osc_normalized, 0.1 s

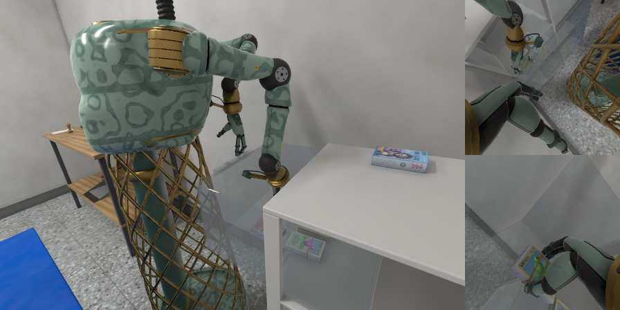R 331 -89 42, 0 0 -100, 71 71 0, 53, tips 12 7 104, 18 72 105, 3 72 105. L 186 62 208, -40 41 -82, -58 58 57, 81, tips 13 10 103, 18 -89 104, 3 -89 105. Camera 139 -664 446, 7 93 -36, 99 -11 -9

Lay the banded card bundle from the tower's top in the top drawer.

[-0.001, 0.001, -0.040, 0.000, 0.000, 0.000, 0.05, 0.000, 0.000, 0.000, 0.000, 0.000, 0.000, 0.000, 0.000, 0.000, 0.001, -0.002, 0.000, 0.000, 0.000, 0.000, -1.00, 0.000, 0.000, 0.000, 0.000, 0.000, 0.000, 0.000, 0.000, 0.000]
